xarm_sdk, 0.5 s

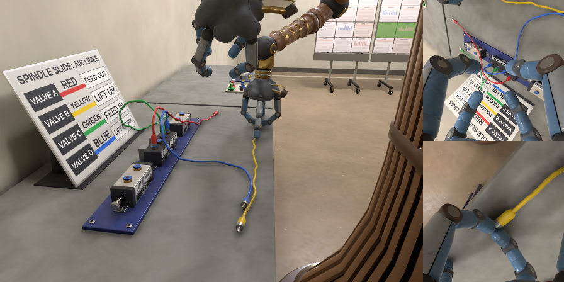R 368 -321 6, 0 1 -100, 100 -5 0, 0, tips 0 -10 162, 135 0 166, 0 9 162, -130 0 169. L 457 132 310, 22 -61 -76, -78 36 -51, 60, tips 0 40 179, 40 0 179, 0 -40 179, -40 0 179. Base. Camera 359 855 414, 15 -91 -38, -99 -16 0
right.set_servo_cartesian([368.4, -321.2, 6.2, 179.8, -0.3, 87.3])
right.set_gripper_position(0)
right.move_thumb(0.0, -9.9, 162.0)
right.move_index(135.5, -0.1, 165.7)
right.move_middle(-0.4, 9.2, 161.9)
right.move_ring(-129.9, 0.0, 169.3)
left.set_servo_cartesian([457.2, 131.8, 309.8, -146.0, -23.3, -129.9])
left.set_gripper_position(263)
left.move_thumb(0.0, 40.0, 178.7)
left.move_index(40.1, 0.2, 179.1)
left.move_middle(-0.4, -40.0, 178.7)
left.move_ring(-40.0, -0.3, 178.8)
base.move(0.0, 0.0, 0.0)

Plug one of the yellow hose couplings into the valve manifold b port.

right.set_servo_cartesian([368.3, -321.2, 12.2, 179.8, -0.3, 87.2])
right.move_thumb(0.0, 8.9, 145.6)
right.move_index(126.5, -0.2, 171.3)
right.move_middle(-0.4, -17.7, 136.1)
right.move_ring(-120.9, -0.1, 175.1)
left.set_servo_cartesian([457.4, 131.6, 309.8, -146.0, -23.3, -129.9])
left.move_thumb(0.0, 39.9, 179.0)
left.move_index(40.8, 0.4, 179.1)
left.move_middle(-0.2, -40.7, 178.8)
left.move_ring(-40.2, 0.0, 178.9)
base.move(0.1, -0.1, 0.0)
